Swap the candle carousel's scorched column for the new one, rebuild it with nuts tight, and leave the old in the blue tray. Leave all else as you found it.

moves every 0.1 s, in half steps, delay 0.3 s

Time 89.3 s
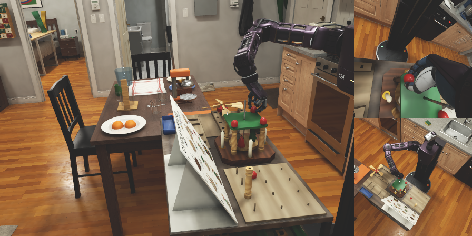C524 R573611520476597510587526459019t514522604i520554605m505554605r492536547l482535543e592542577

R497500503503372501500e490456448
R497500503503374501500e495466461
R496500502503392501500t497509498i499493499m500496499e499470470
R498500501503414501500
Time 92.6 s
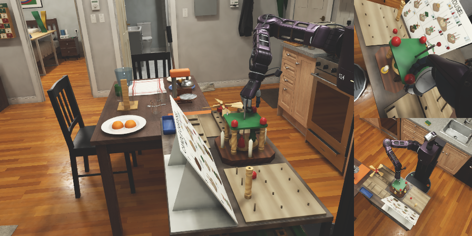C524 R572611520522597514418526449034t512517604i520563605m505563605r492534555l482532550e600538587

R504500500500620500500e465434424
R503500503501618502500e470426415
R503498503503620501500e477440421
R505498502502618499500e483458436
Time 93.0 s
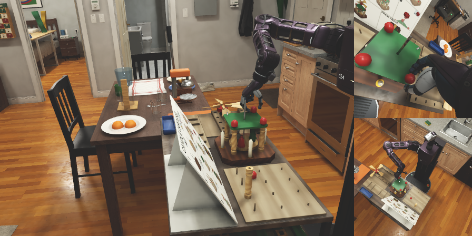C524 R572611520526596492407527526034t512517604i520563605m505563605r492534555l482532550e594536579

R505500502499602498500e489472446
R504498500500580500500
R504498498500546500500
hold
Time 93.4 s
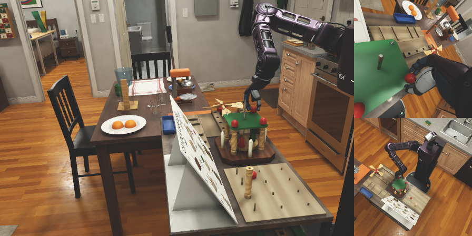C524 R572611520512597477456526586034t512517604i520563605m505563605r492534555l482532550e589525564

hold
hold
Rt500504500i500496500m500496500
hold
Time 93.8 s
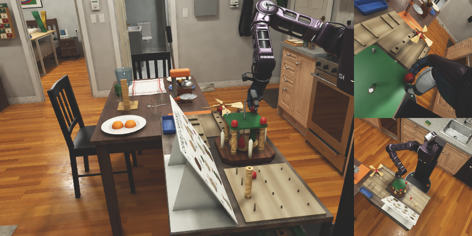C524 R572611520502596474491526596034t512517604i520563605m505563605r492534555l482532550e588523560

Ri500496500m500496500
Rt500503500i500496500m500496500
Ri500496500m500496500
Rt500503500i500496500m500496500
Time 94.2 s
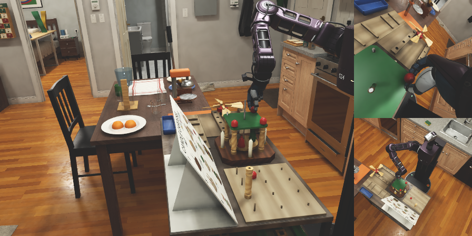C524 R572611520503596474491526596028t512519604i520560605m505560605r492534555l482532550e588523560

Ri500501500m500501500
Rt500500501m500501500
Rt500502499i500498499m500498499
Rt501507499i500494499m500495499r500500498l500501498
R501500497500488500500t501510497i499493499m500493498l501500498
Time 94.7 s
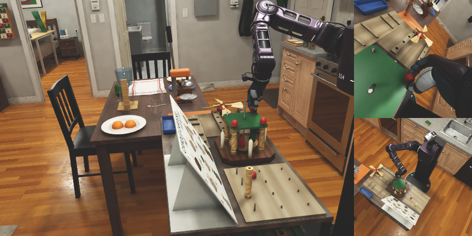C524 R572611520503596474491526596023t513522604i520557605m505557605r492534555l482532550e588523560

R499500498500466500500r500500497
R498500496502434499500t501510497i499494498m500494498l501500498
R498500496502402499500r500500498l500500498e513490521
R498500494500382500500i500494499r500500498l500500498
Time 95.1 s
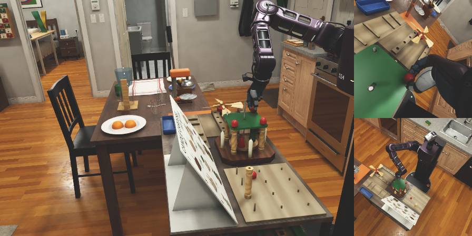C524 R572611520503596474489526596020t513523604i520556605m505556605r492534554l482533549e588523560

R499500492500374500500t500510498r500500498l500500498e522522565
R499500492500374500500e526550585
R501500491500374500500t500509498m500493498r499500498l500500498e532572595
R501500491500374500500e535576587
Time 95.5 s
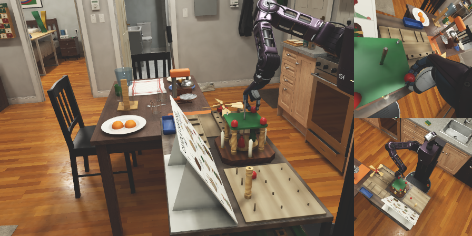C524 R572611520520596483428526564019t513524604i520555605m505556605r492534551l483533546e590521564

R503500492500374500500e537560569
R503500492500374500500t502510498r500501498l500501499
R506502493500376500500
R506502493500380500500
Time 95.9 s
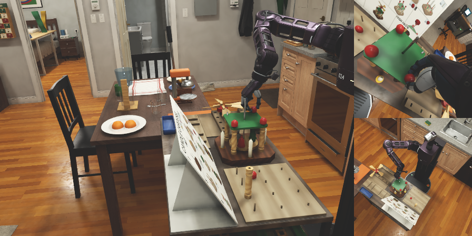C524 R572611520527596502404527495019t512524604i520554605m506556605r492533549l482533544e596533581

R505502496500380500500
R506502498500380500500e493528499
R506502498501376497500
R506502500501374497500
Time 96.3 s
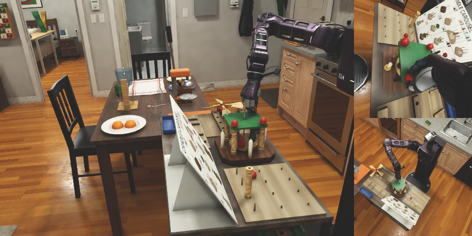C524 R572611520516596521441526423019t512523604i520553605m506555605r492534548l482534543e600537586

R506502500501372497500
R506502500501374497500e470506465
R504502500502374499500t498510497i499496499m499496499r500501499l500501499
R503502503502372499500e468478448
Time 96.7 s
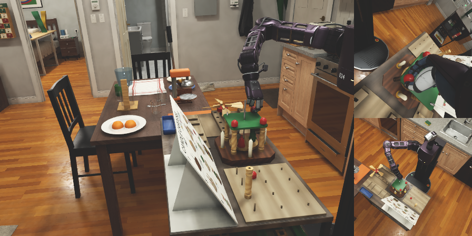C524 R572611520491597525530526408019t514523605i520554605m506554605r492534548l482534543e597541585

R503502503502372499500e468456437
R501502502504372498500e474444435
R501502502504372498500e479450437
R499502503504374498500e486454443
